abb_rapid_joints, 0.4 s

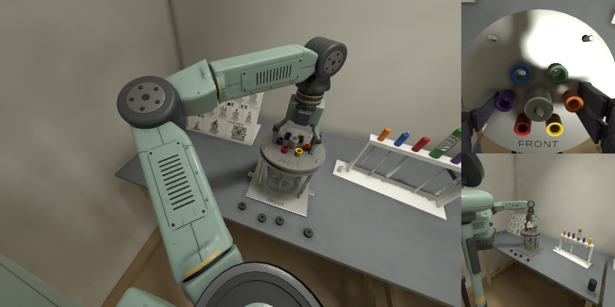R joints -57 113 77 104 64 96 -51, 683 -1 994, -1 0 -100, 1 -100 0, 99. Torso joints 619. Base. Head 22 45. Camera 232 30 1352, 66 26 -70, 37 -93 0
MoveAbsJ [-56.7,113.3,77.3,103.5,64.0,96.4,-51.4], vmax, fine, tool0;
g_MoveTo 98.9;
Set_torso [619.3];
Set_base [0.0,0.0,0.0];
Set_head [21.7,44.6];

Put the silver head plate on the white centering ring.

MoveAbsJ [-56.7,113.7,76.7,103.1,63.5,96.8,-51.3], vmax, fine, tool0;
g_MoveTo 89.3;
Set_base [-0.2,-0.1,0.0];
